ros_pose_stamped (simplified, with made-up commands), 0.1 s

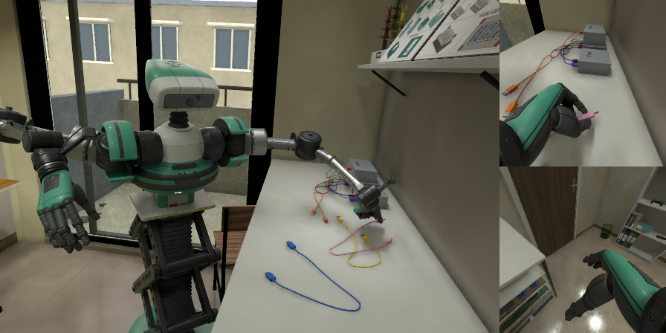R 416 -336 215, 15 45 -88, 94 -34 -1, 96, tips 15 -12 123, 21 106 124, 4 106 125, -13 107 122, -28 104 102. L 430 640 41, 19 60 -78, 96 -30 0, 2, tips 15 -33 124, 16 -57 126, 7 -44 69, -10 -41 61, -21 -40 55. Base. Camera 1141 -395 568, -81 51 -29, 52 85 5
right_pose: {position: {x: 0.4157, y: -0.3361, z: 0.2151}, orientation: {x: -0.794, y: -0.557, z: -0.194, w: 0.144}}
right_gripper: {position: 0.0960}
right_thumb: {thumb_x: 0.0150, thumb_y: -0.0120, thumb_z: 0.1231}
right_index: {index_x: 0.0211, index_y: 0.1056, index_z: 0.1242}
right_middle: {middle_x: 0.0040, middle_y: 0.1063, middle_z: 0.1253}
right_ring: {ring_x: -0.0125, ring_y: 0.1067, ring_z: 0.1216}
right_little: {little_x: -0.0281, little_y: 0.1044, little_z: 0.1022}
left_pose: {position: {x: 0.4304, y: 0.6398, z: 0.0405}, orientation: {x: -0.758, y: -0.560, z: -0.269, w: 0.196}}
left_gripper: {position: 0.0023}
left_thumb: {thumb_x: 0.0154, thumb_y: -0.0331, thumb_z: 0.1242}
left_index: {index_x: 0.0164, index_y: -0.0567, index_z: 0.1255}
left_middle: {middle_x: 0.0067, middle_y: -0.0439, middle_z: 0.0686}
left_ring: {ring_x: -0.0095, ring_y: -0.0407, ring_z: 0.0611}
left_little: {little_x: -0.0212, little_y: -0.0398, little_z: 0.0554}
base: {forward: 0.0000, left: 0.0000, turn_left: 0.000}

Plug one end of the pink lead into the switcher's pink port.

right_pose: {position: {x: 0.4158, y: -0.3361, z: 0.2150}, orientation: {x: -0.794, y: -0.557, z: -0.194, w: 0.144}}
left_pose: {position: {x: 0.4200, y: 0.6383, z: 0.0517}, orientation: {x: -0.797, y: -0.498, z: -0.291, w: 0.180}}
left_gripper: {position: 0.0000}
left_thumb: {thumb_x: 0.0164, thumb_y: -0.0426, thumb_z: 0.1217}
left_index: {index_x: 0.0174, index_y: -0.0476, index_z: 0.1225}
left_middle: {middle_x: 0.0067, middle_y: -0.0439, middle_z: 0.0661}
left_ring: {ring_x: -0.0100, ring_y: -0.0412, ring_z: 0.0591}
left_little: {little_x: -0.0213, little_y: -0.0404, little_z: 0.0538}
base: {forward: 0.0000, left: 0.0001, turn_left: 0.000}
